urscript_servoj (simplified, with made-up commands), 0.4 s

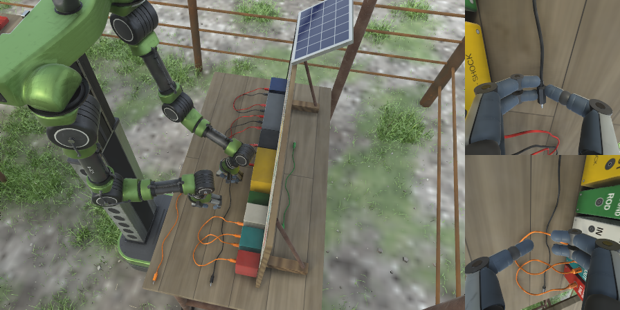R joints -18 -10 102 6 -110 9, 391 -107 945, 34 11 -93, 92 15 36, 24, tips 0 -21 130, 12 20 130, -12 20 130. L joints -19 13 63 13 -111 21, 438 75 875, 5 -1 -100, -100 -2 -5, 6, tips 0 11 127, 12 -12 130, -12 -12 130. Torso joints 838. Base. Camera 591 -689 2248, -10 55 -83, 98 19 0
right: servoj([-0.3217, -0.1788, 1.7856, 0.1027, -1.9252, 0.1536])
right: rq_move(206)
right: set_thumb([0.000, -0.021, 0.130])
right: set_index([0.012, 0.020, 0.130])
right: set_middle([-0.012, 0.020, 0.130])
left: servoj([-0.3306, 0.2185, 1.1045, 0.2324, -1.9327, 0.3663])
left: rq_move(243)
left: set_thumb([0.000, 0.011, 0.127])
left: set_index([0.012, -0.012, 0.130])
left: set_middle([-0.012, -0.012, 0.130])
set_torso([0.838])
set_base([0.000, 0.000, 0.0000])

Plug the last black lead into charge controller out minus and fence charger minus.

right: servoj([-0.3214, -0.1788, 1.7850, 0.1029, -1.9241, 0.1533])
right: rq_move(205)
right: set_thumb([0.000, -0.022, 0.129])
right: set_middle([-0.012, 0.021, 0.130])
left: servoj([-0.3310, 0.2123, 1.1368, 0.2345, -1.9607, 0.3741])
left: rq_move(255)
left: set_thumb([0.000, 0.005, 0.124])
left: set_index([0.012, -0.006, 0.127])
left: set_middle([-0.012, -0.004, 0.127])
set_base([0.000, 0.000, -0.0002])
